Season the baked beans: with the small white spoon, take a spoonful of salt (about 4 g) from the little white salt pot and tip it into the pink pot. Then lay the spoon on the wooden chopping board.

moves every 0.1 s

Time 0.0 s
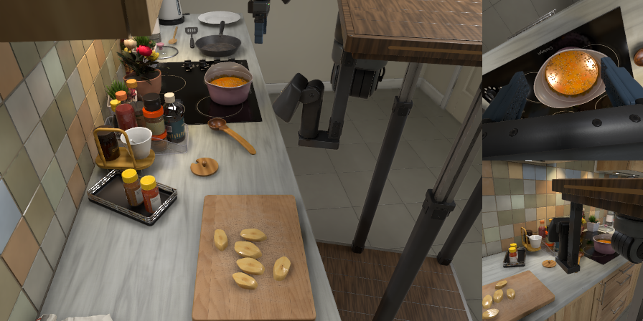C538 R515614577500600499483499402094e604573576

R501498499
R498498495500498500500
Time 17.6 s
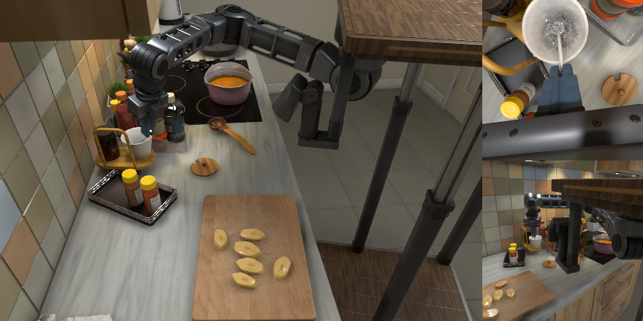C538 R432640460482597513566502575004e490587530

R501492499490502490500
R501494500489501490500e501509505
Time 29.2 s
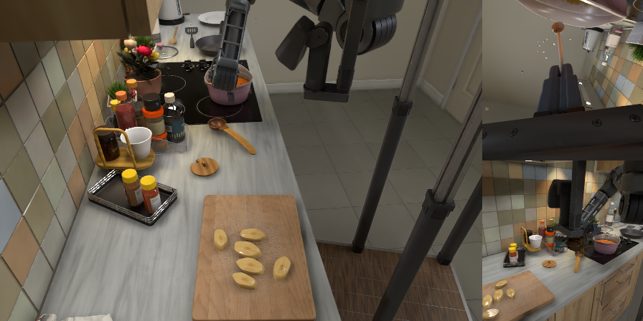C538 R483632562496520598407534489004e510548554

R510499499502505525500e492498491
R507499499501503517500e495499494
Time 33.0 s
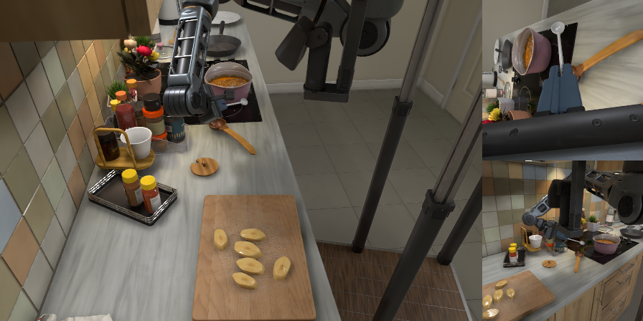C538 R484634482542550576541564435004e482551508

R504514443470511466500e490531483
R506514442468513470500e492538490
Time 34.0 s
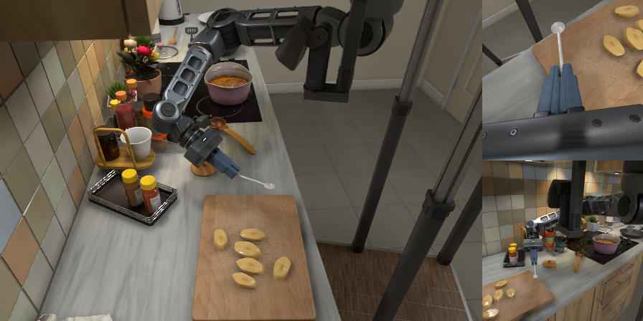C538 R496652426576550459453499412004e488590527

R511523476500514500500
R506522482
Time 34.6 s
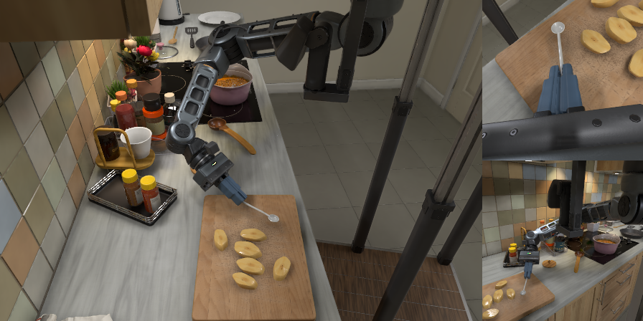C538 R499664415571550450442500418004e488599523

R501502499
R501500500
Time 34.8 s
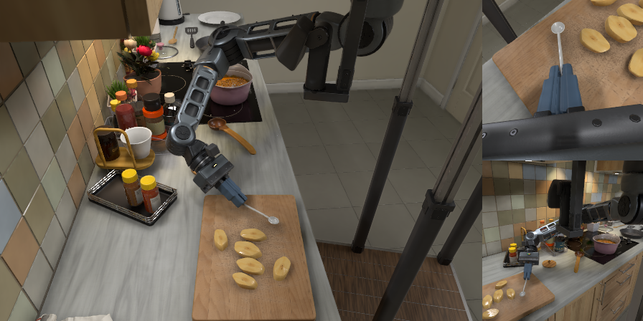C538 R499664415571550450442500418004e488600523

hold
hold
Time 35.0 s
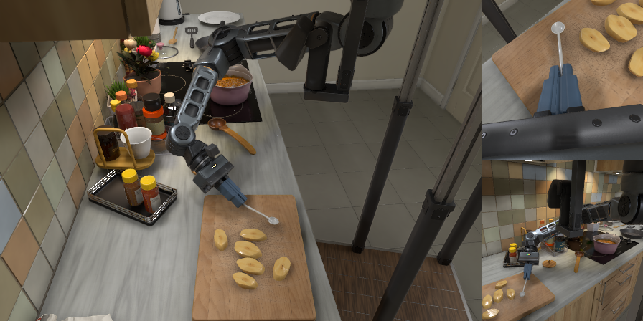C538 R499665415570550450442500418004e488600523

R501499500
R501501500
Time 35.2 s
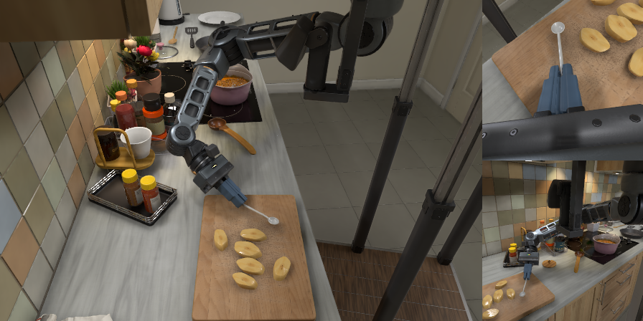C538 R499665415570550450442500418004e488600523

R501503500
R501504500
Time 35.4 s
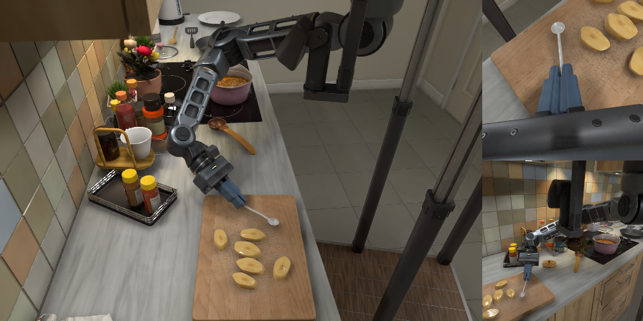C538 R499666415570550450442500418004e488601522

R501504500
R501504500
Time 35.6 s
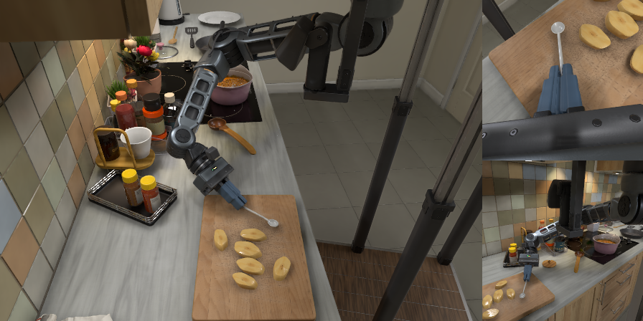C538 R499667415571550450442500418004e488601522

R501504500
R501503501e499499498
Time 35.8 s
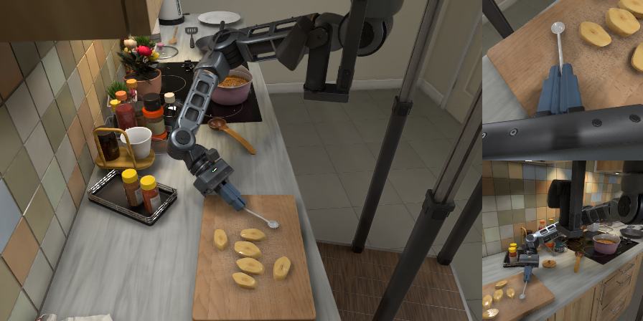C538 R499668415571550450442500418004e488602522

R501503501
R501504500
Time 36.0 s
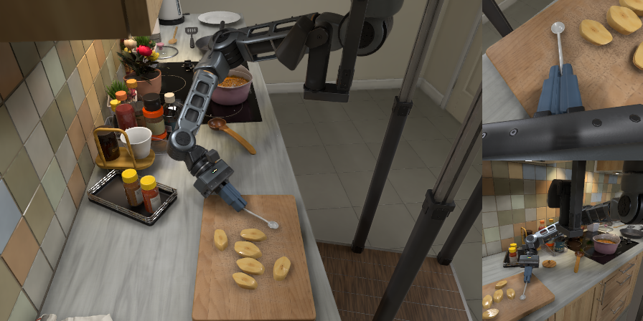C538 R499669415571550450442500418004e488602522

R501498500
hold
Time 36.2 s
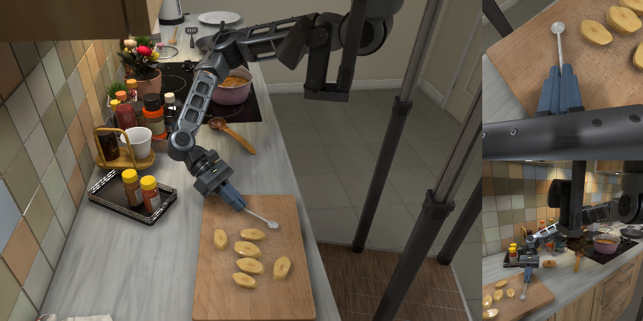C538 R499669415571550450442500418004e488602522

hold
hold
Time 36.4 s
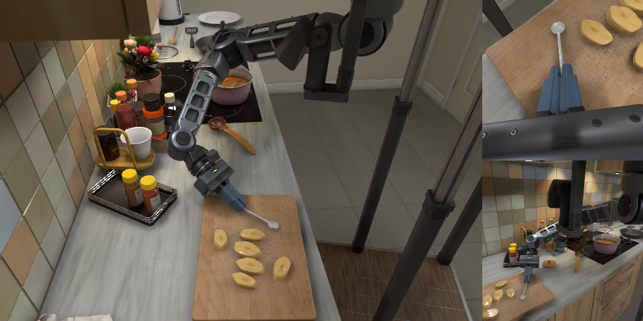C538 R500669415571550450442500418004e488602522

hold
hold
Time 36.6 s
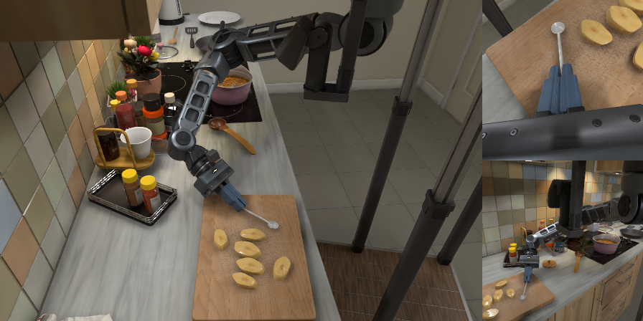C538 R499669415571550450442500418004e488602522

hold
R501498500500500500520
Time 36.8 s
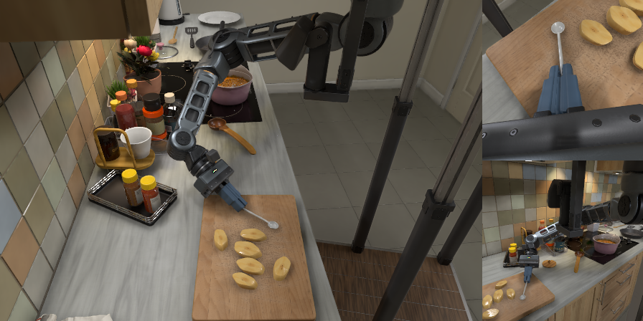C538 R499668415571550450442500418004e488602522

hold
hold
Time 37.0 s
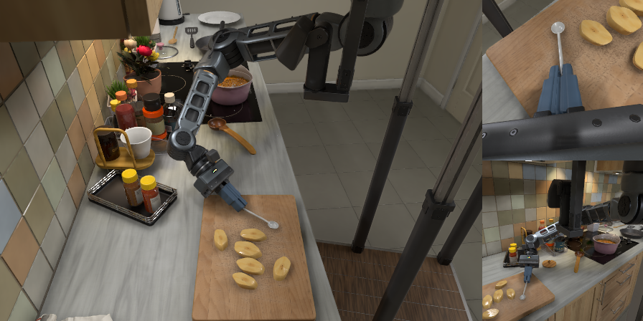C538 R499668415571550450442500418004e488602522

hold
hold
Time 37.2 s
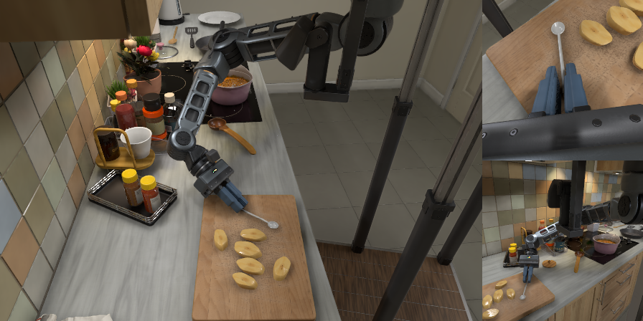C538 R499668415571550450442500418016e488602522

hold
R501498500
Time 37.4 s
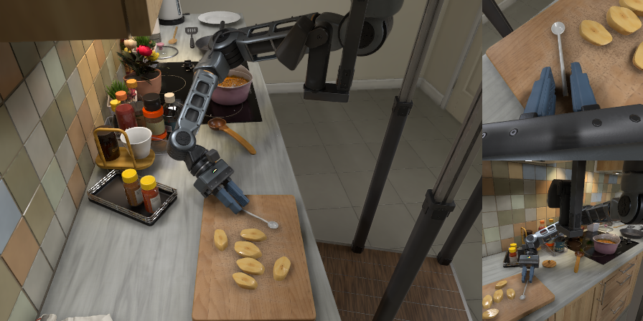C538 R499668415571550450442500418024e488602522

R501495500
R501492500501500501506
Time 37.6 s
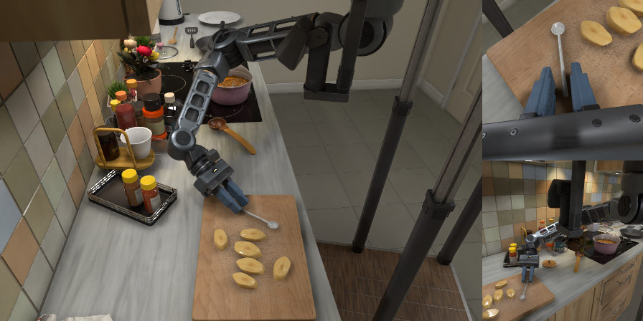C538 R499668415571550450442500418024e488601522

R501488500
R501483501501500501519
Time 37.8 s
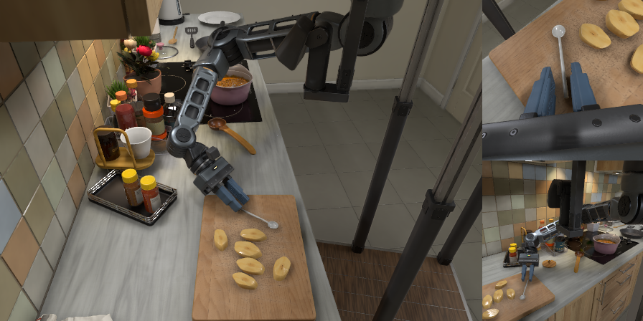C538 R499666415570551450442500418024e488599522

R499477502501500502500
R496473503502500502532e497476506
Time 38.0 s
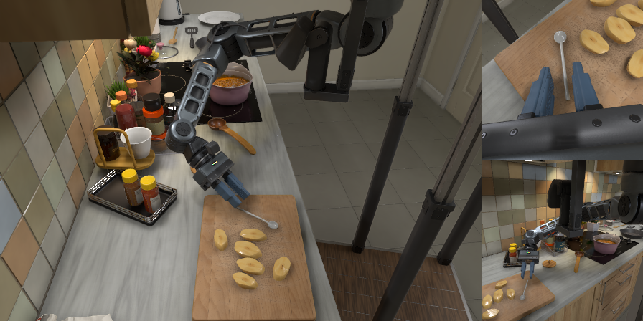C538 R499661415569553451442500418032e487596523

R495472504502500502500e497475505
R495475505502500502519e498479504
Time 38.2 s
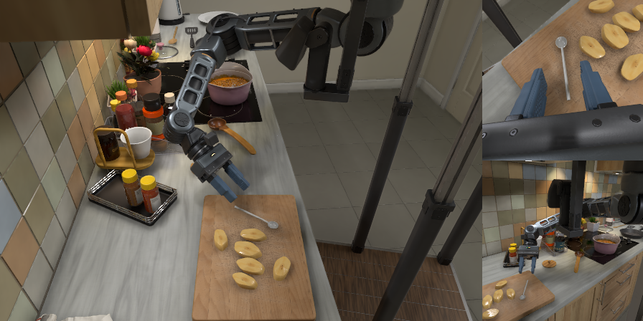C538 R498655416568555452442500418050e487590524

R497482504501500502500e500486505
R498488502e500491503
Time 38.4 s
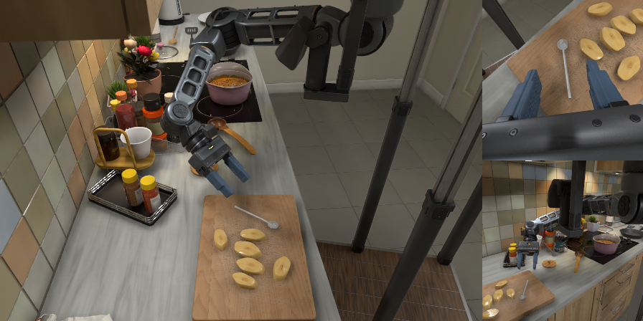C538 R497651417568556452442500419060e486587525

R499493501e500497501
hold
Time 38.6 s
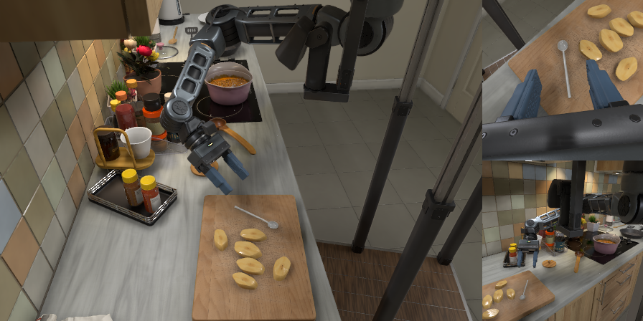C538 R496650417567556452442500418060e486586525

hold
hold
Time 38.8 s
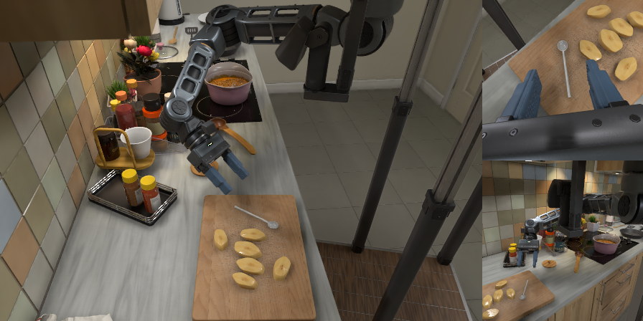C538 R496650417567556452442500418060e486586526

hold
hold
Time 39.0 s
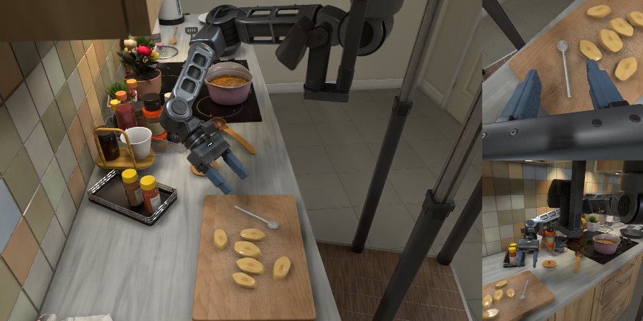C538 R496650417567556452442500418060e486586525

hold
hold
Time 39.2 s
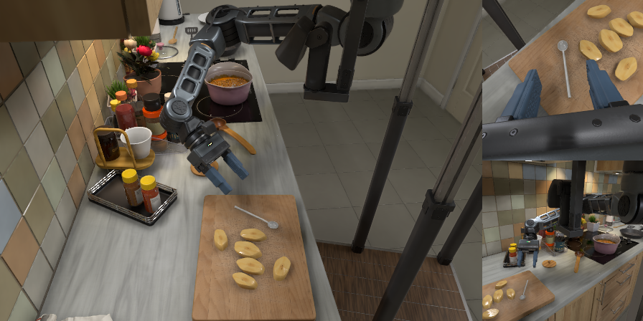C538 R496650417567556452442500418060e486586525

hold
hold
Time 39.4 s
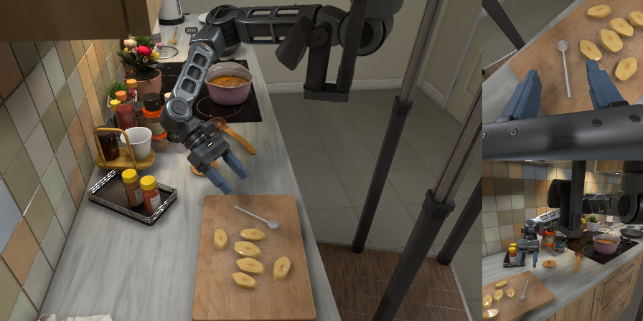C538 R496650417567556452442500418060e486586525

hold
hold
